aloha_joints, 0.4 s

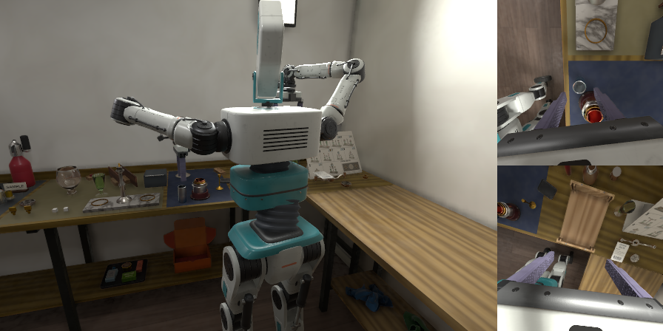R joints -14 137 34 105 -43 88 -145, 380 -284 374, 0 0 -100, 0 -100 0, 128. L joints 112 49 -120 104 -79 74 -40, 456 254 138, 0 0 -100, 100 0 0, 68. Torso joints 400. Base. Camera -763 446 569, 87 -39 -30, -41 -91 1
[1.949, 0.852, -2.091, 1.818, -1.382, 1.293, -0.696, 0.53, -0.252, 2.396, 0.585, 1.831, -0.754, 1.537, -2.539, 1.00, 0.400, 0.000, 0.000, 0.000]

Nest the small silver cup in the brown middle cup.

[1.912, 0.855, -2.104, 1.813, -1.411, 1.264, -0.698, 0.53, -0.252, 2.397, 0.585, 1.831, -0.755, 1.537, -2.538, 1.00, 0.400, 0.000, 0.000, 0.000]
